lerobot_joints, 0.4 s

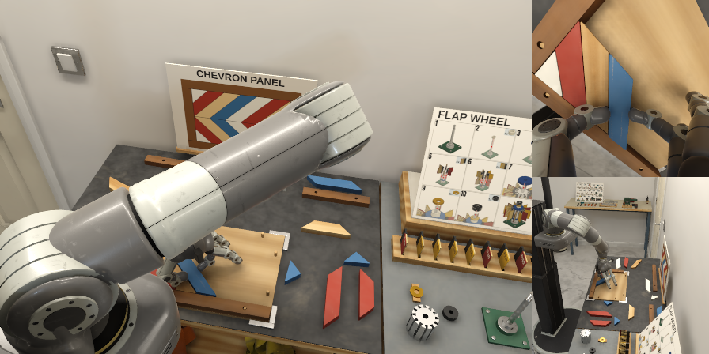R joints 40 75 46 132 -127 56 112, 393 55 882, 2 -1 -100, 84 -54 2, 27, tips 0 -27 158, 30 111 167, 0 22 160, -30 110 167. Torso joints 974. Base. Camera -117 -325 1794, 68 26 -69, 38 -92 3
{"j1.pos": 40.2, "j2.pos": 74.7, "j3.pos": 45.7, "j4.pos": 132.1, "j5.pos": -126.6, "j6.pos": 56.3, "j7.pos": 112.0, "grip.pos": 17, "thumb_x.pos": 0.0, "thumb_y.pos": -27.5, "thumb_z.pos": 158.0, "index_x.pos": 30.3, "index_y.pos": 110.8, "index_z.pos": 167.3, "middle_x.pos": 0.0, "middle_y.pos": 22.3, "middle_z.pos": 160.5, "ring_x.pos": -30.3, "ring_y.pos": 109.9, "ring_z.pos": 167.5, "t1.pos": 973.8, "forward.pos": 0.0, "left.pos": 0.0, "turn_left.pos": 0.0}

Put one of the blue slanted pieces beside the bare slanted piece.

{"j1.pos": 40.2, "j2.pos": 74.7, "j3.pos": 45.7, "j4.pos": 132.3, "j5.pos": -126.8, "j6.pos": 56.4, "j7.pos": 112.1, "grip.pos": 16, "thumb_x.pos": 0.0, "thumb_y.pos": -25.8, "thumb_z.pos": 157.2, "index_x.pos": 30.3, "index_y.pos": 110.9, "index_z.pos": 167.1, "middle_x.pos": 0.0, "middle_y.pos": 21.3, "middle_z.pos": 160.5, "ring_x.pos": -30.3, "ring_y.pos": 110.5, "ring_z.pos": 167.2, "t1.pos": 973.8, "forward.pos": 0.2, "left.pos": 0.0, "turn_left.pos": 0.0}
